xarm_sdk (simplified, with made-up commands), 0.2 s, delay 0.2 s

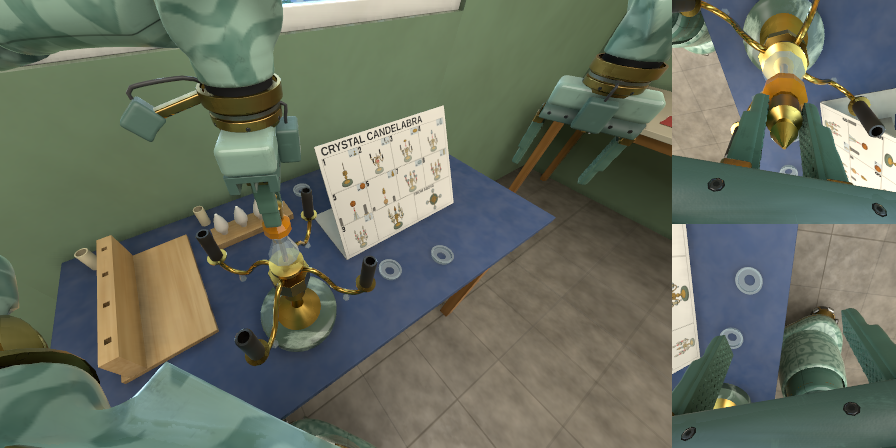R 608 -185 321, 0 0 -100, -29 -96 0, 87. L 338 188 336, 0 0 -100, 88 47 0, 25. Base. Head 21 48. Camera 151 28 563, 63 24 -74, 36 -93 0
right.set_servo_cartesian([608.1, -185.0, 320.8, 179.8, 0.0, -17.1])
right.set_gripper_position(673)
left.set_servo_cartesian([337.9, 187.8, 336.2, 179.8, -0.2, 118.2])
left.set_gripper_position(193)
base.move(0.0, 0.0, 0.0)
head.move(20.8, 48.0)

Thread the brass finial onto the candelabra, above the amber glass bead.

right.set_servo_cartesian([608.1, -185.3, 320.8, 179.8, 0.0, -17.1])
left.set_servo_cartesian([337.7, 187.8, 332.5, 179.9, -0.2, 118.1])
left.set_gripper_position(3)
